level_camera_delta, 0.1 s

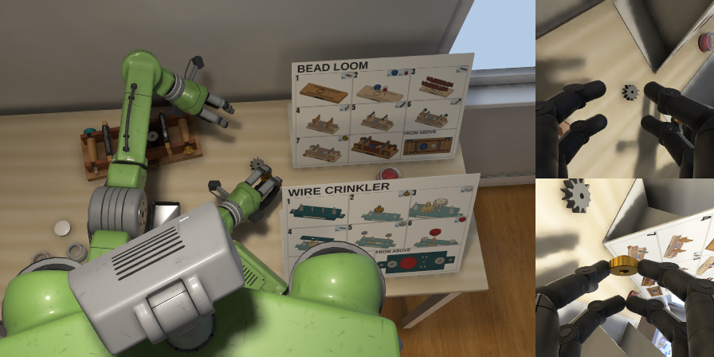R 6 1362 534, 56 51 65, 28 -86 42, 22, tips 18 -19 146, 18 19 146, -18 8 142, -18 -7 143. L -117 1300 683, 58 82 1, 70 -49 -52, 34, tips 18 25 146, 18 -25 146, -18 -25 146, -18 25 147. Base. Camera 1469, 0 93 37, 100 0 0

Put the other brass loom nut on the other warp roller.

R502500500500500500485t500509497i500488496m500499500r500500499 L502500500500500500499i500500500m500500500r500500500 B501506505
